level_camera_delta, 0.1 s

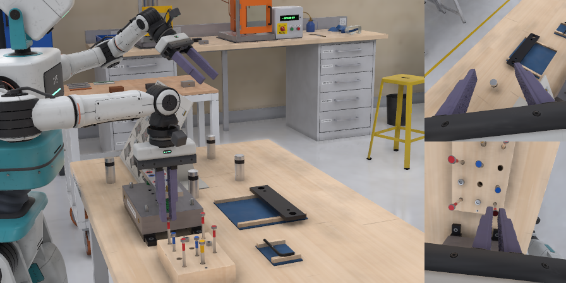R -112 526 1309, 0 100 -1, -95 0 -31, 10. L -24 315 1873, 68 64 -36, -47 0 -88, 72. Base. Camera 636, -1 27 96, 100 3 0

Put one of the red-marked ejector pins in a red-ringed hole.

R500498500500500500490 L500500500500500500500 B500500500
